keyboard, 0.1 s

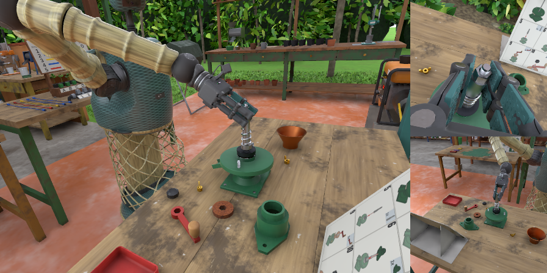R 99 230 630, 72 56 -40, -48 0 -87, 22. Base. Camera 453, -3 41 91, 100 8 0

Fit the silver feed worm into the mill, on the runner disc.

> a1 f1 x9
